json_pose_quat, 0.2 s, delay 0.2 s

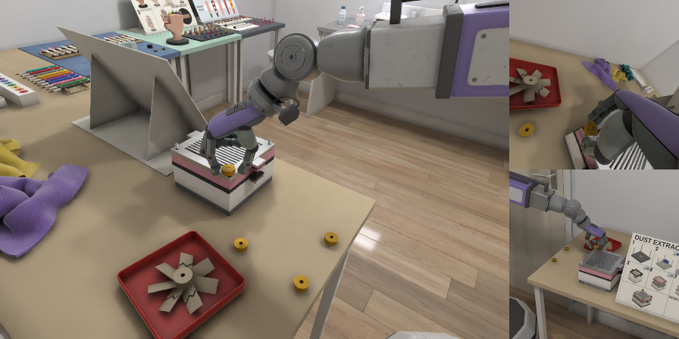R 668 125 877, -1 -2 -100, 88 48 -1, 32, tips 15 24 121, 23 71 123, 6 71 123, -9 31 77, -18 32 68. Base. Camera 391 517 1216, 40 -71 -58, -85 -52 5
{"arm": {"position": [0.668, 0.125, 0.877], "rotation": [0.002, 0.511, 0.860, -0.010], "gripper": 0.032, "thumb": [0.015, 0.024, 0.121], "index": [0.023, 0.071, 0.123], "middle": [0.006, 0.071, 0.123], "ring": [-0.009, 0.031, 0.077], "little": [-0.018, 0.032, 0.068]}, "base": [0.000, 0.000, 0.000]}

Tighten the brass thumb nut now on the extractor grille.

{"arm": {"position": [0.669, 0.126, 0.878], "rotation": [-0.001, 0.111, 0.994, -0.002], "index": [0.024, 0.071, 0.123], "ring": [-0.009, 0.031, 0.078], "little": [-0.018, 0.032, 0.071]}}
